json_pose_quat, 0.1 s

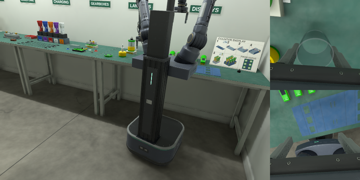R 373 55 1184, 0 0 -100, 0 -100 0, 110. L 386 444 881, 0 0 -100, 16 -99 0, 76. Base. Camera -1269 -477 1266, 78 45 -43, 52 -85 5
{"right": {"position": [0.373, 0.055, 1.184], "rotation": [0.001, 1.000, 0.000, -0.001], "gripper": 0.110}, "left": {"position": [0.386, 0.444, 0.881], "rotation": [0.002, 0.997, 0.082, 0.000], "gripper": 0.076}, "base": [0.000, 0.000, 0.000]}

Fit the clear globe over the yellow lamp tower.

{"left": {"position": [0.360, 0.480, 0.916], "rotation": [0.001, 0.997, 0.082, -0.001], "gripper": 0.072}}
